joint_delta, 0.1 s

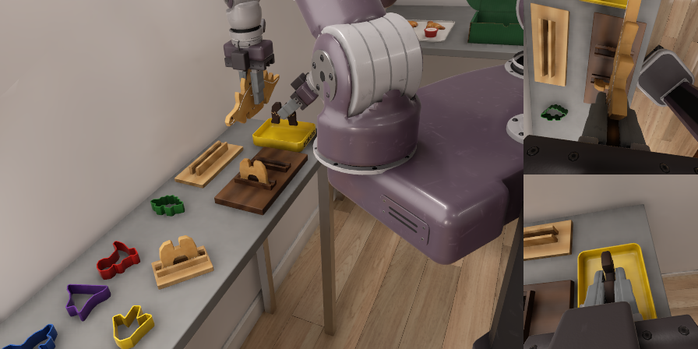R joints -7 63 31 55 -57 -25 35, 656 -39 87, 60 42 -68, 58 -82 0, 14. L joints -9 47 -3 95 0 40 131, 515 118 225, 1 0 -100, -84 -54 -1, 15. Torso joints 871. Base. Camera -337 531 630, 76 -36 -54, -49 -87 -10

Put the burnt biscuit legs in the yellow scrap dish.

R499502503497505499495497 L500501500499500501500497 B500500500
